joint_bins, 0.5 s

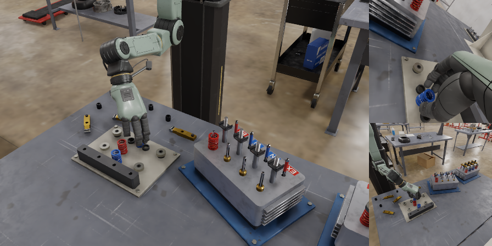R joints -4 1 105 27 -78 -45, 532 141 51, 2 2 -100, 64 77 3, 31, tips 20 31 149, 31 82 150, 8 82 150, -13 49 79. Torso joints 758. Base. Camera 1146 661 703, -69 -40 -61, -50 87 -1

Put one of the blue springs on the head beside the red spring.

128 128 128 128 128 128 13 128 128 127 128 123 128 128 126 127 128 128 128 128 128 128 128
